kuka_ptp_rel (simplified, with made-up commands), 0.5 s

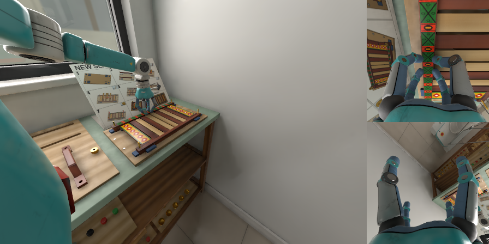R joints 93 30 -51 85 94 -113 -14, 444 -61 394, 0 0 -100, 0 100 0, 126, tips 0 -73 123, 72 0 123, 0 72 123, -72 0 123. L joints 35 69 -46 66 -100 73 -44, 442 579 44, -1 0 -100, 71 -70 -1, 28, tips 0 20 121, 21 0 123, 0 -21 123, -22 0 123. Torso joints 535. Base. Head 42 32. Camera 143 60 331, 63 57 -53, 67 -74 0

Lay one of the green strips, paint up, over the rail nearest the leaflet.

R: PTP_REL {A1 -0.03, A2 0.08, A3 0.04, A4 0.11, A5 0.03, A6 -0.01, A7 0.03}
L: PTP_REL {A1 0.04, A2 0.00, A3 -0.01, A4 0.04, A5 -0.03, A6 0.03, A7 0.07}
L: GRIP(50.2)
L: SET_thumb({thumb_x 0.0, thumb_y 29.4, thumb_z 11.3})
L: SET_index({index_x 39.3, index_y 0.0, index_z 17.7})
L: SET_middle({middle_x 0.0, middle_y -38.9, middle_z 17.7})
L: SET_ring({ring_x -39.5, ring_y 0.0, ring_z 17.7})
